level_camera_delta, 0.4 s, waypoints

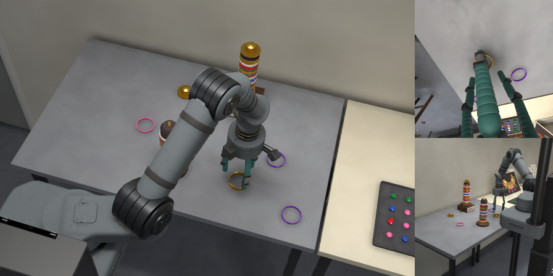R 132 1331 846, -1 100 0, -19 0 98, 77. Base. Camera 1388, 2 81 59, 100 -3 0

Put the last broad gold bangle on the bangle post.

R499527501500500500500 B500500500
